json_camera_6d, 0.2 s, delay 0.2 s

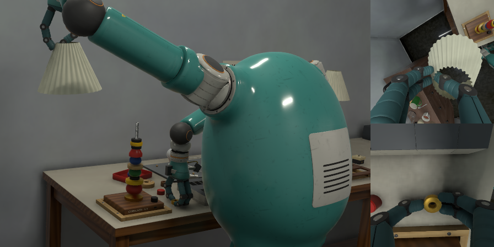R -30 260 1766, -7 98 19, 55 20 -81, 22, tips 0 -21 129, 12 17 130, -12 18 131. L -341 -207 1432, -28 95 16, 96 26 14, 0, tips 0 9 145, 12 -5 146, -12 -6 146. Base. Camera 601, 7 -98 -19
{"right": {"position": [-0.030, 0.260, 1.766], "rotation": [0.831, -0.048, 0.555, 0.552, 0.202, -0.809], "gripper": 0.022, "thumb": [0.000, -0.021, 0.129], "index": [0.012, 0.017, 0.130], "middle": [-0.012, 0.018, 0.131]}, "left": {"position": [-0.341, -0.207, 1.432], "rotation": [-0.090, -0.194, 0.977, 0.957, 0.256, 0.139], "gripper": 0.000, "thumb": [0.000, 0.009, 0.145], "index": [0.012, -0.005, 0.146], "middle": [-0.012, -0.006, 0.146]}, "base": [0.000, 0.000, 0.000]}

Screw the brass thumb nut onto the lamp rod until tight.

{"right": {"position": [-0.028, 0.224, 1.759], "rotation": [0.831, -0.048, 0.555, 0.552, 0.202, -0.809], "gripper": 0.007, "thumb": [0.000, -0.017, 0.128], "index": [0.012, 0.013, 0.129], "middle": [-0.012, 0.013, 0.129]}, "left": {"position": [-0.341, -0.207, 1.432], "rotation": [-0.090, -0.194, 0.977, 0.957, 0.256, 0.139], "gripper": 0.000, "thumb": [0.000, 0.003, 0.143], "index": [0.012, 0.001, 0.143], "middle": [-0.012, -0.002, 0.144]}, "base": [0.000, 0.000, 0.000]}
